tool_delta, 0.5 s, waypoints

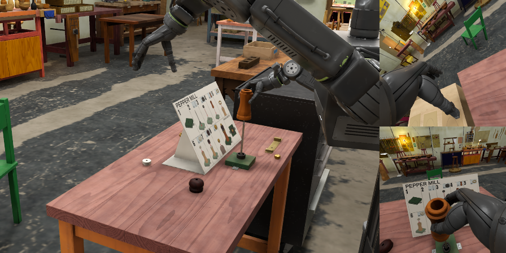R 224 429 1495, -57 71 -41, -59 0 81, 36, tips 14 10 105, 20 59 106, 6 58 105, -8 35 47, -18 35 43. L -81 237 1097, 0 100 0, 98 0 -18, 81, tips 13 10 103, 18 -89 104, 3 -90 105, -11 -90 102, -24 -88 86. Base. Camera 690, 1 34 94, 100 -4 0

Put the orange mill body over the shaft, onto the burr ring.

R494503499498500502485t502520497i499488497m500492497r499501500l500500500 L500500500500500500500
